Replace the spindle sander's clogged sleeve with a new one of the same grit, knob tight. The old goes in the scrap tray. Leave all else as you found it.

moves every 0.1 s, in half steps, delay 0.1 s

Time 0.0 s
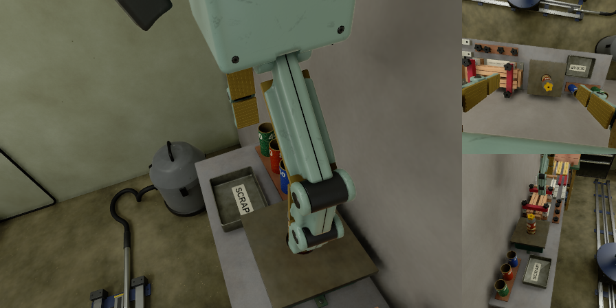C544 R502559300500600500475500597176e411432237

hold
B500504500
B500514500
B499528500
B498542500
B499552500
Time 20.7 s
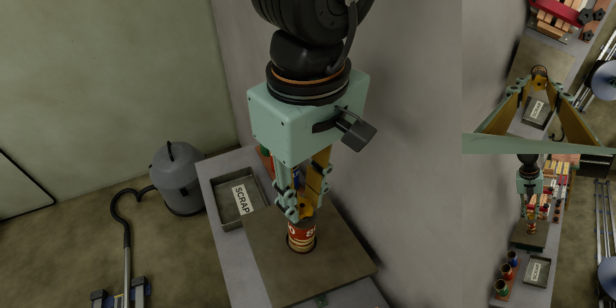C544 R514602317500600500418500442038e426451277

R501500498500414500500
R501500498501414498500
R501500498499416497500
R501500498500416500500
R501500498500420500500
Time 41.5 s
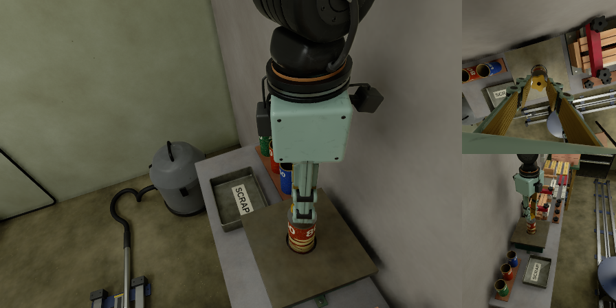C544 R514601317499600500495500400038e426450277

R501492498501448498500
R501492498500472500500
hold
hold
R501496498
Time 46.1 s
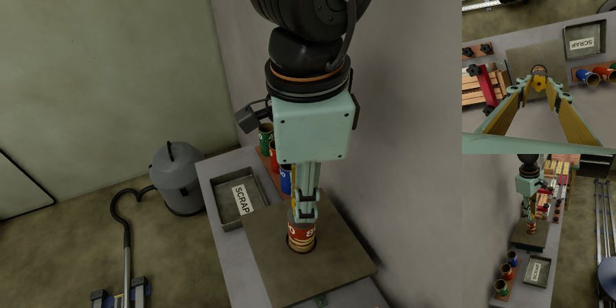C544 R515601317500600500504500600037e425450277

R499500497500436500500
R499498497499422502500
R499498497499416502500
R499498497500416500500
R499498497500414500500
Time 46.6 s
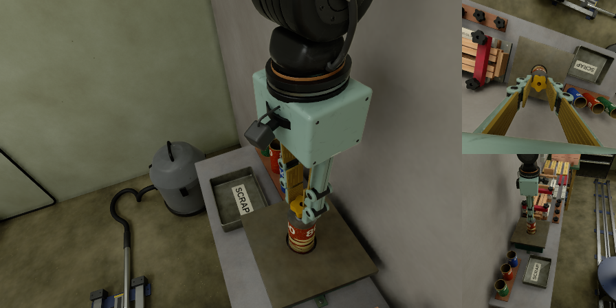C544 R515601317500600500449500586037e425450277

R499498497500414500500
R499496497500416500500
R499496497500416500500
R499496497500414500500
R499496497498414499500
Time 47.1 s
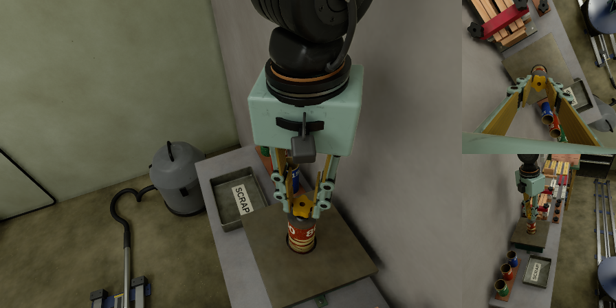C544 R514601317500600500404500527037e425450276

R499496497498414499500
R499496497500416500500
R501494498500416500500
R501494498498414499500
R501494498498414499500
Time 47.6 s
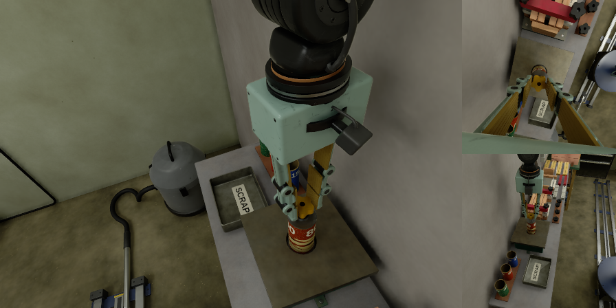C544 R514601317500600501412500453037e425450276

R501494498498416499500
R501494498500416500500
R501494498500414500500
R501492498498416499500
R501492498499418497500
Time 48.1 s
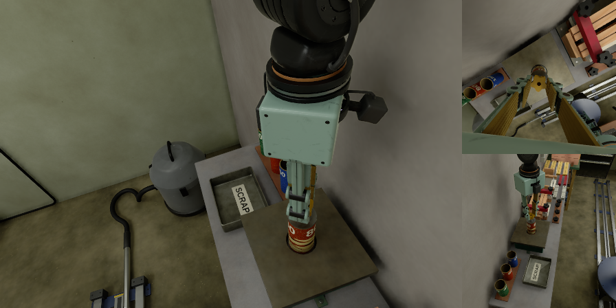C544 R514601317499600500470500405037e426450276

R501492498501428498500
R501492498500444500500
R501492498500468500500
hold
hold
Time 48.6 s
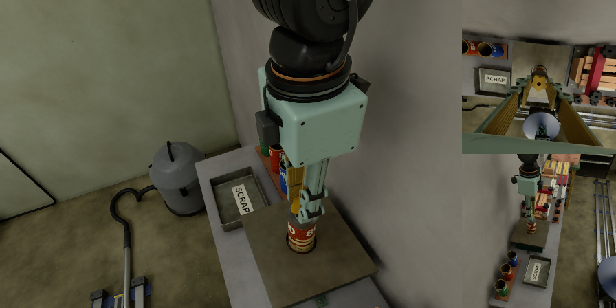C544 R514601317500600500526500403037e425450276

hold
R501496498
R501498498500502500512
R501500498
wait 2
R500500500500504500500
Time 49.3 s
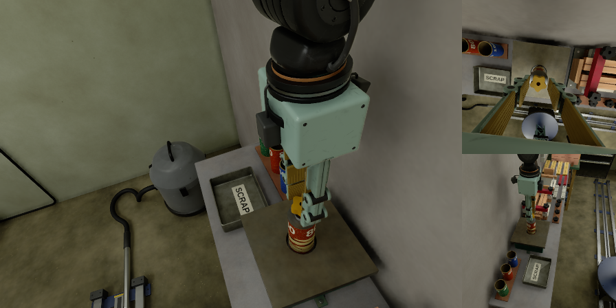C544 R515601316500600500526500404049e426450276

R500500500500522500500
R500500500500542500500
R500500500500564500500
R500500500500578500500
R500500500500584500500
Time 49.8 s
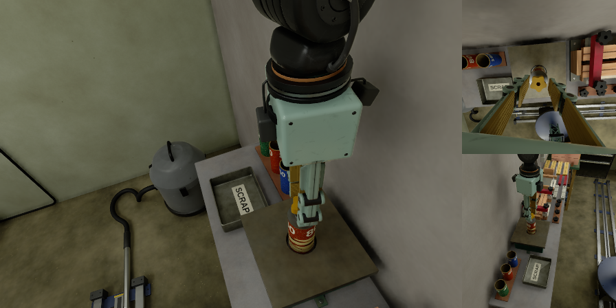C544 R515601316500600500499500400049e425450276

R500500500500584500500
R499500502500584500500
R499500502500584500500
R500500500500584500500
R501500498500584500500
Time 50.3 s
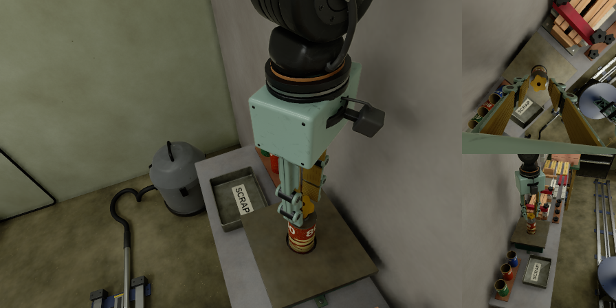C544 R515601317500600500429500429049e425450276

R500500500500584500500
R500500500500584500500
R500500500500582500500
R500500500500582500500
R500500500500584500500
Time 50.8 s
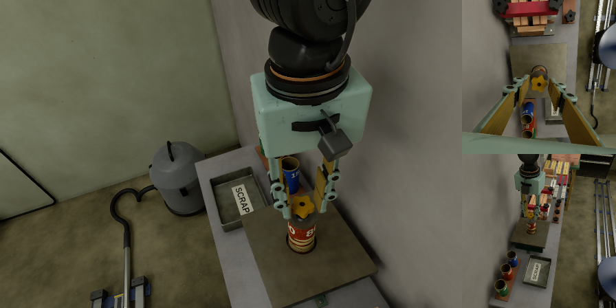C544 R515601316501600500400501498049e425450276

R500500500500584500500
R500500500500584500500
R500500500502584501500
R500500500502584501500
R500500500500584500500
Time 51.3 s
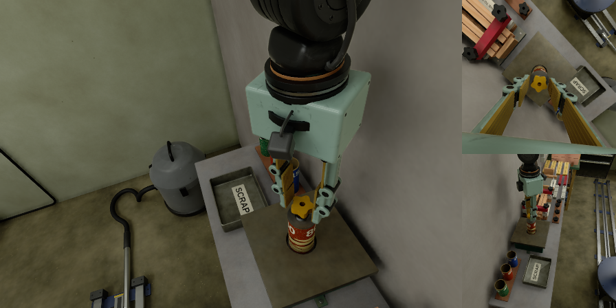C544 R515601317500600500426500568049e425450276

R499500502500584500500
R500500500500582500500
R501500498500570500500
R500500500500554500500
R500500500500532500500
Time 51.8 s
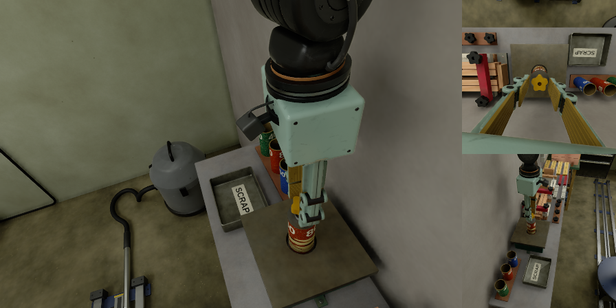C544 R515601316500600500491500600049e425450276

hold
R500500500
R500500500500498500483
hold
R500500500
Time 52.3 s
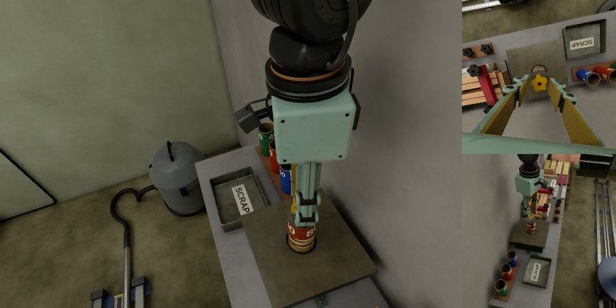C544 R515601316500600500505500600049e425450276

hold
hold
hold
R498500499499498502500
R499500497499480502500
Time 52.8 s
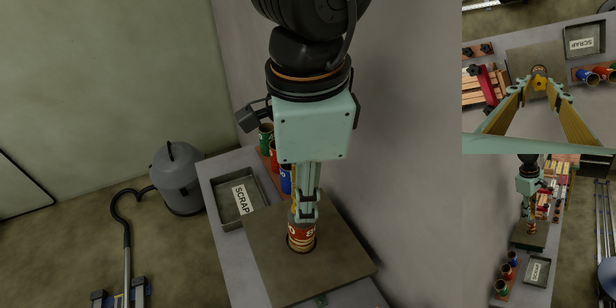C544 R515601317500600500505500600038e425450277

R499500497500458500500
R499500497500436500500
R499500497500422500500
R499498497499416502500
R499498497500414500500
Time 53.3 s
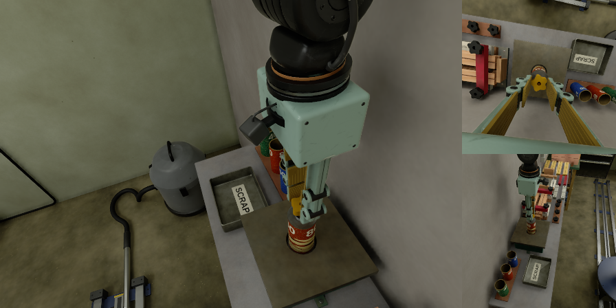C544 R515601317500600500464500593038e425450276

R499498497500414500500
R499498497500414500500
R499498497498414499500
R499498497498414499500
R499496497498416499500
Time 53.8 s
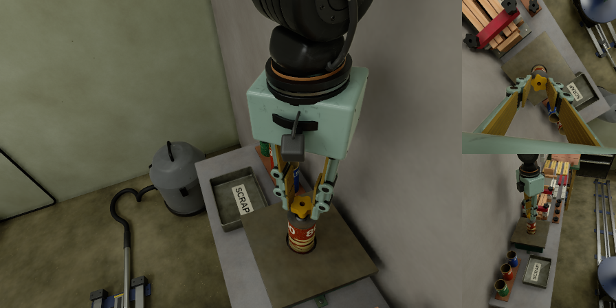C544 R515601317500600500409500541038e425450276

R500496496498416499500
R500496496498414499500
R500496496498414499500
R499496497498414499500
R501494498498414499500
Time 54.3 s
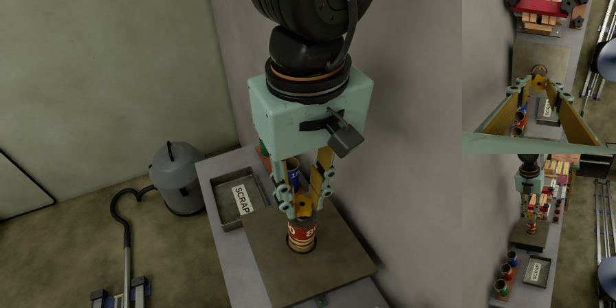C544 R514601317500600501406500466038e425450276

R502494496498414499500
R502494496498416499500
R502494496500416500500
R501494498498414499500
R501494498498414499500
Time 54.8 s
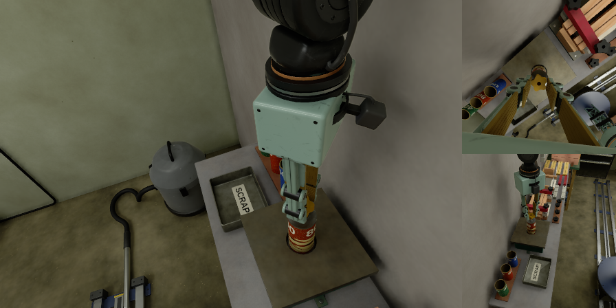C544 R514601317500600500455500411038e425450276

R501492498499416497500
R501494498500428500500
R501500498500444500500
R501502498500468500500
hold
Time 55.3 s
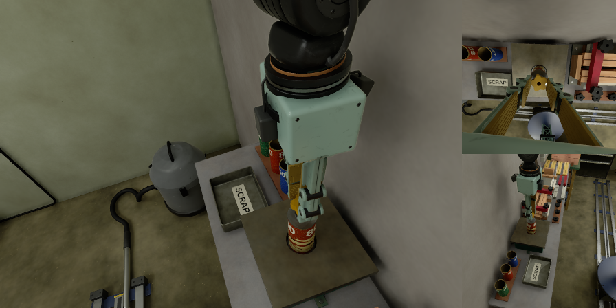C544 R514600317500600500521500402038e425450276

hold
hold
R500486500
R499472497
R488464485500502500500
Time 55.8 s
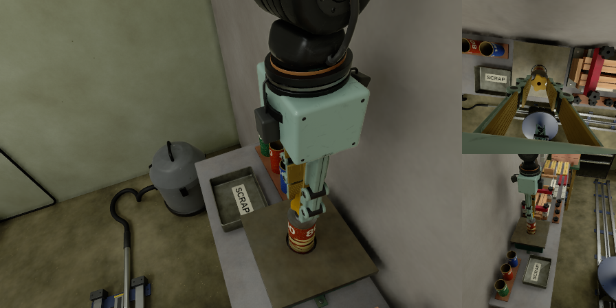C544 R514598316500600500526500403038e425449276

R472470467500506500500
R453486448500510500500
R444506439499512502500
R451540447499510502500
R468570463498508504500
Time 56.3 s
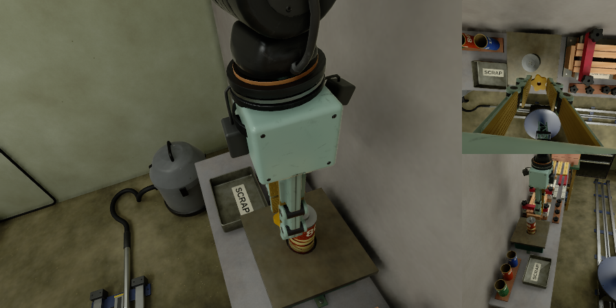C544 R505595305501600501519501402038e417440270

R483596480
R494606495
R499602502
R500594500
R500570500
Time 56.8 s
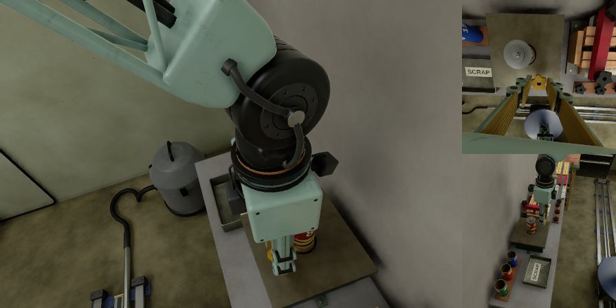C544 R501620302499600500517500401038e426449272

R500544500
R500522500
R498514499
hold
hold
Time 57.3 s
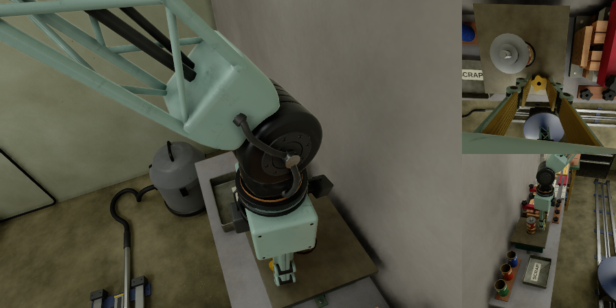C544 R501629302500600500517500401038e431454274

hold
R500504500
R500506500
hold
hold
R500504500500500500510
R500500500
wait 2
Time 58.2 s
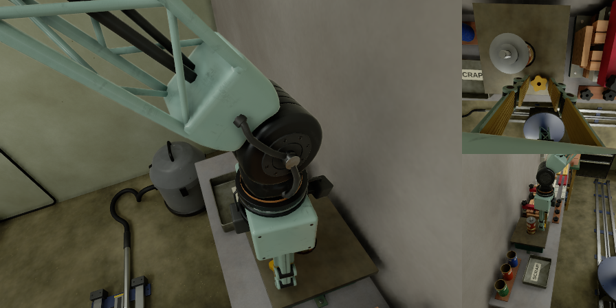C544 R501630302500600500517500401049e431454274

hold
hold
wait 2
R500482500
R500462500
R500430500
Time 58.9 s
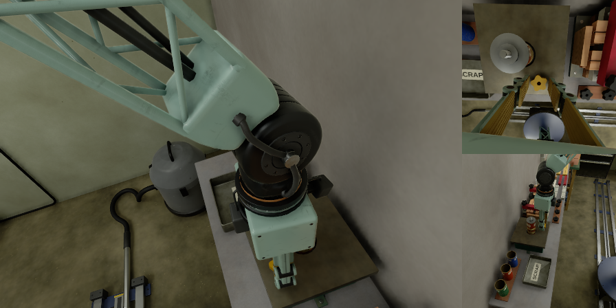C544 R501628302500600500517500401049e430454273

R502408501
R504390505
R510390512500500500496
R527412530499498502500
R545438548499496502492
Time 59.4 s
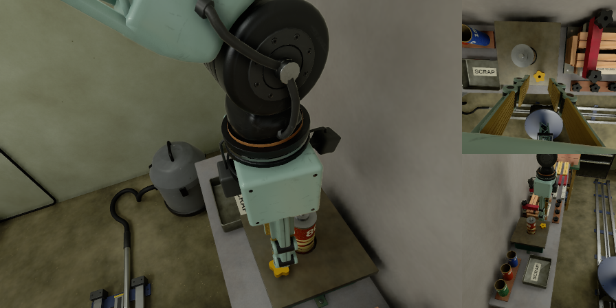C544 R502605303501600500517500401049e419442269

R558476562499494502500
R555506563
R538534545500496500500
R518552521
R505542503
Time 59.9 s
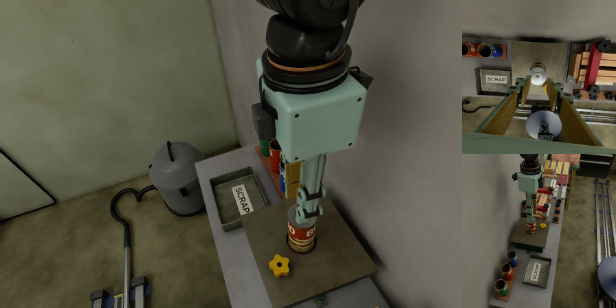C544 R514599316499600499520499402041e425449276

R502528501
R500512500
hold
hold
hold
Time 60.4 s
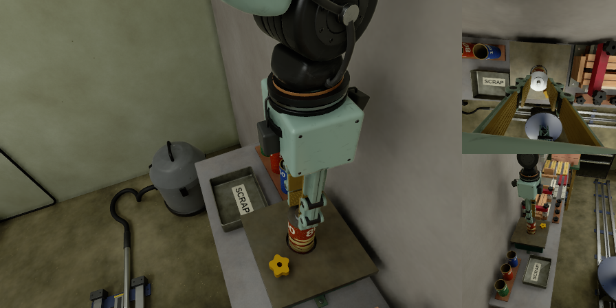C544 R514606316500600500521500402041e427452277

R500500500500500500479
hold
hold
hold
hold
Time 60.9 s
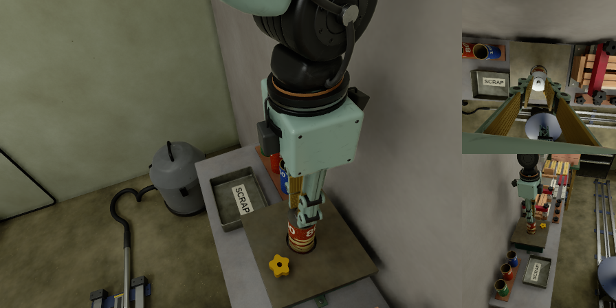C544 R514606316500600500521500402024e427452277

hold
hold
hold
R500500500500500500517
hold
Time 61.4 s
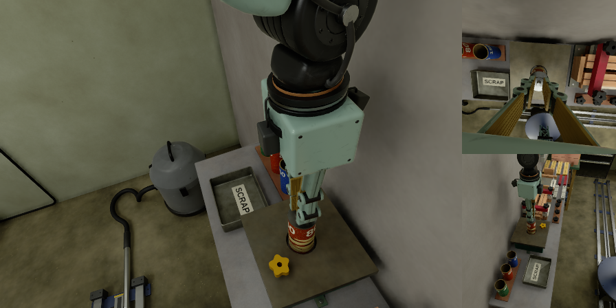C544 R514606316500600500521500402020e427452277

hold
hold
R500504500
R500508500
R500508500
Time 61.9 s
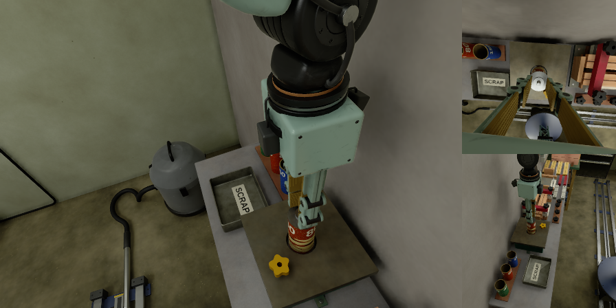C544 R514606316500600500521500402037e427452277

R500504500
hold
hold
R500500500500500500484
hold
hold
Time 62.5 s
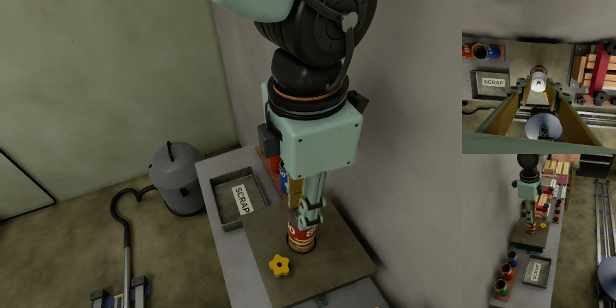C544 R515607316500600500521500402036e428453277

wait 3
R500500500500500500495
hold
hold
R500486500
R500472500
R499454502
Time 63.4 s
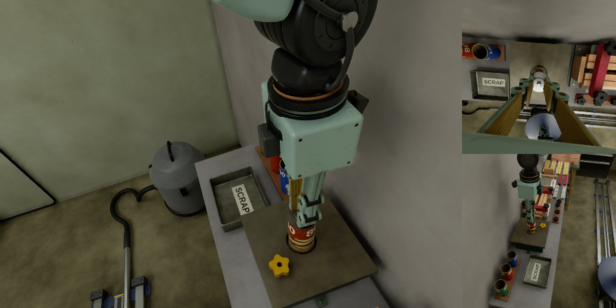C544 R515606317500600500521500402025e427452277

R496448503
R475456509
R452474518500496500500
R431494527500494500500
R424514528499494502500
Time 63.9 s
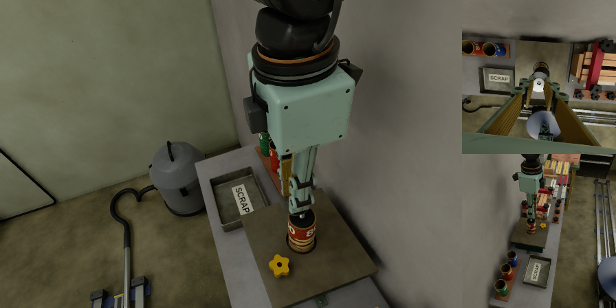C544 R510596318500600500521500402025e420446276

R440548523499496502500
R461578514
R483598507
R495602502
R500598500
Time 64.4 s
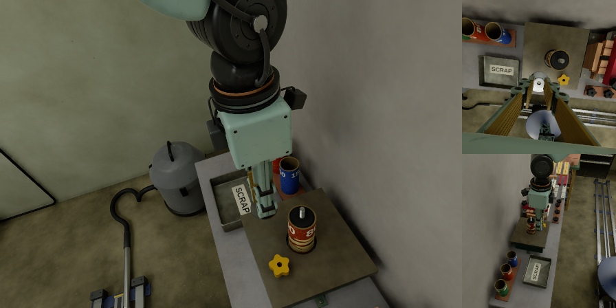C544 R497610324500600499524499403025e419447282

R500590500
R500564500
R500540500
R498518499
R500512500
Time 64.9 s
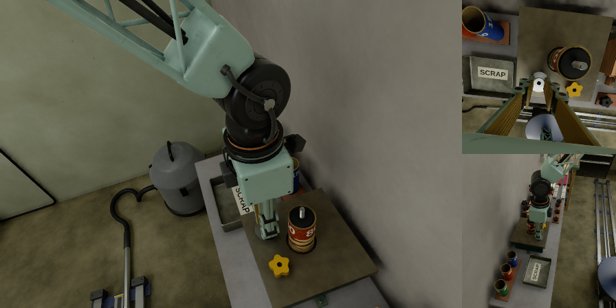C544 R497630324500600500525500403025e428457287

R500506500
hold
hold
R500502500500498500513
hold
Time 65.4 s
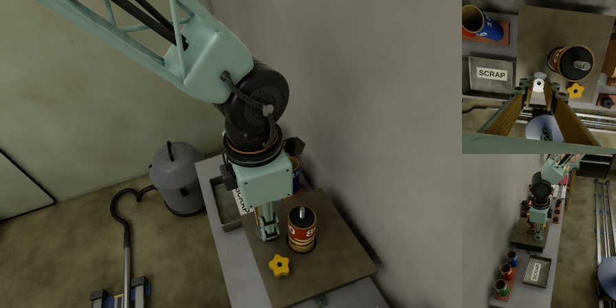C544 R497631324500600500525500403025e428458287

R500500500500500500500
hold
hold
hold
hold
hold
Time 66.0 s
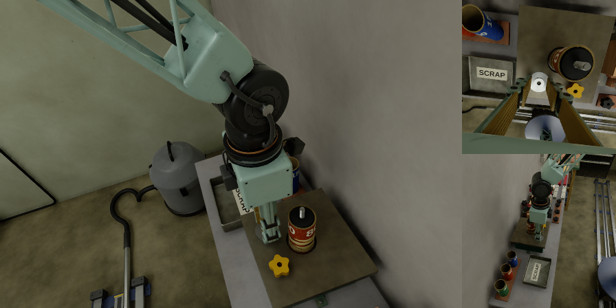C544 R497631324500600500525500403038e428458287

R500486500500500500503
R500466500500500500514
R498434499
R500412500500500500524
R503396499
R508396497499500502508
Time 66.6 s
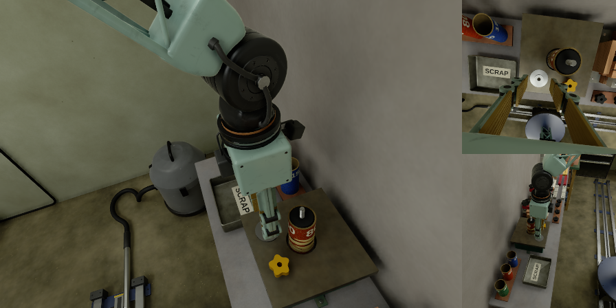C544 R497619324501600500525500403064e423451284

R526410489499502502500
R548426482499504502500
R570460474499506502500
R579492469499506502500
R562526476
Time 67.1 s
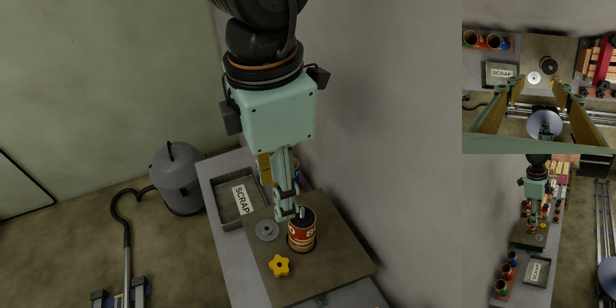C544 R505598320501600500523500403072e419445278

R536546487500502500496
R514556496
R505562498499502497493
R501562498
R500556500
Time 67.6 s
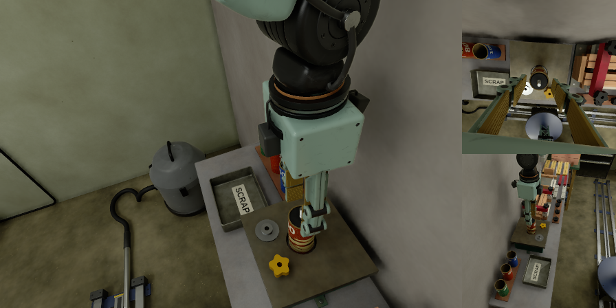C544 R514608317499600500520500402065e429454278

R500540500
R500522500
R500508500
R500504500
hold
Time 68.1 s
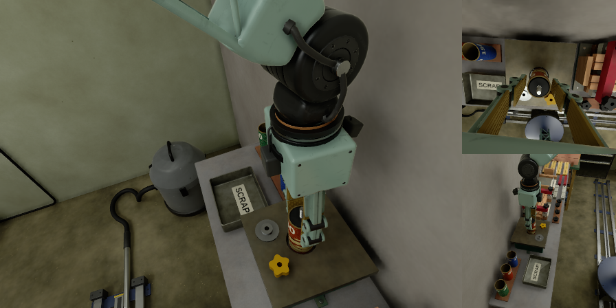C544 R515617317500600500520500402065e432457280

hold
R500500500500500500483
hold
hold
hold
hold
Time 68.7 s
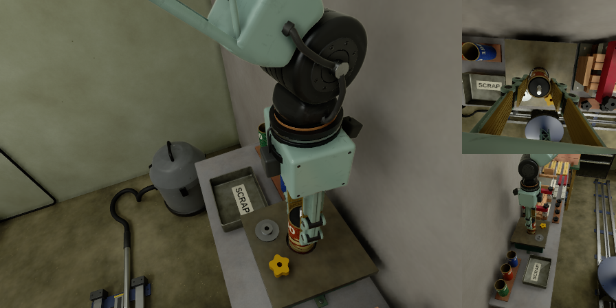C544 R514617317500600500520500402051e432457280

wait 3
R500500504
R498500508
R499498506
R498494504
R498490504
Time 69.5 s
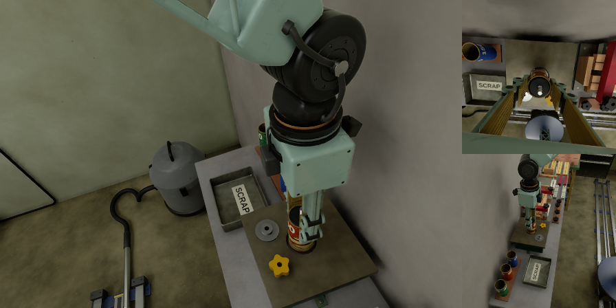C544 R514617317500600500520500402051e432458280

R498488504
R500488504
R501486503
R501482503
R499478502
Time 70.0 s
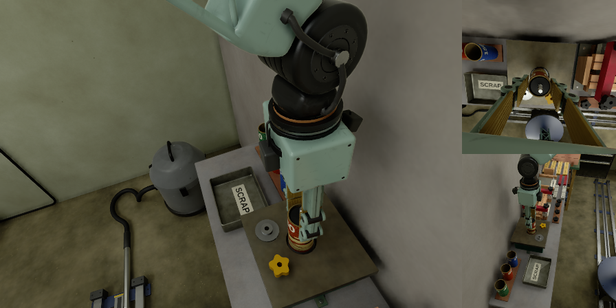C544 R514615317500600500520500402051e431456280

R499478506
R499482506
R499488506
hold
hold
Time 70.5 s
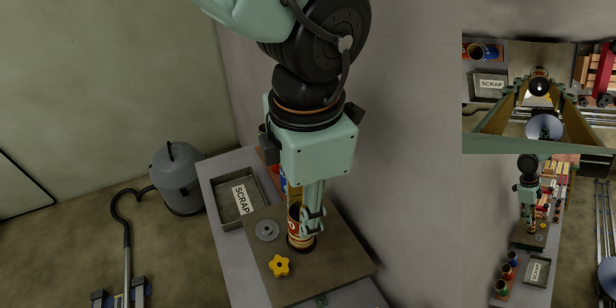C544 R514612317500600499520499402050e429455279

hold
R497490505
R498482504
R498472504
R500466504
R498462504
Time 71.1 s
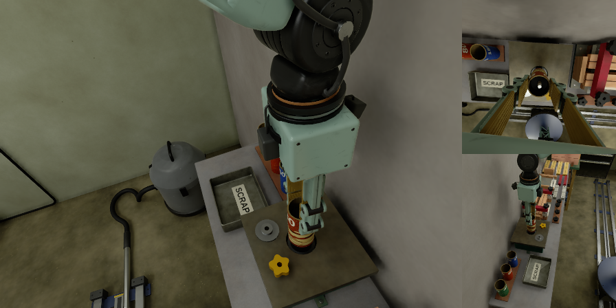C544 R514608317500600499520499402050e428454278

R498460504
R497458505
R499458506
R499458506502498501500
R499460506
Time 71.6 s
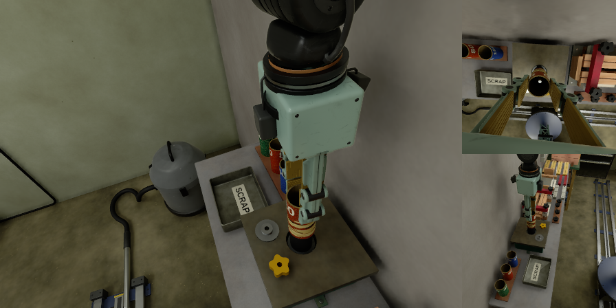C544 R514599317500600499520499402051e425450277

R497460505
R499458506
R500458504
R500460504
R500470504
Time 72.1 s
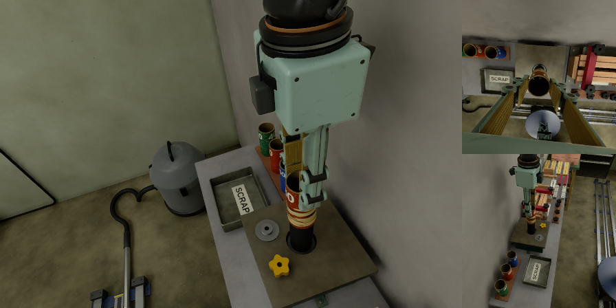C544 R514589318500600499521499402051e421446276

R500480500
R500492500
hold
hold
hold
R500484500
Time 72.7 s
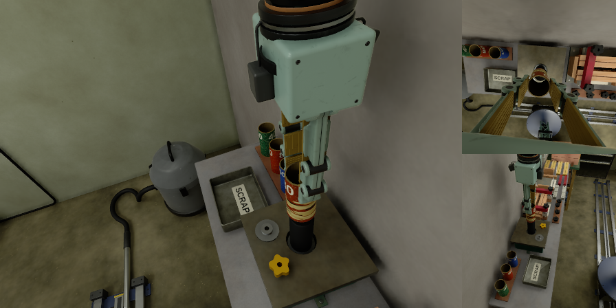C544 R514586318500600500521500402051e420445275

R499470502
R489462512
R478468529
R458484555
R442496576500498500500
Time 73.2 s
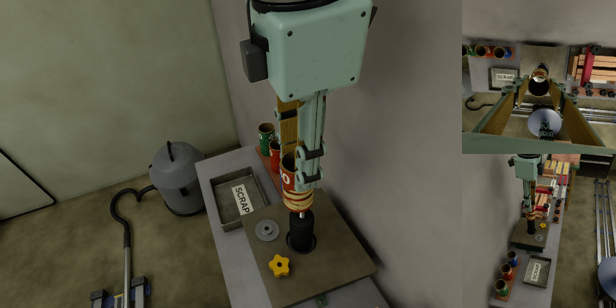C544 R512579321500600500521500402051e416442275

R434506587500496500500
R431504588
R433508589501498503500
R434514587501498503500
R437530585
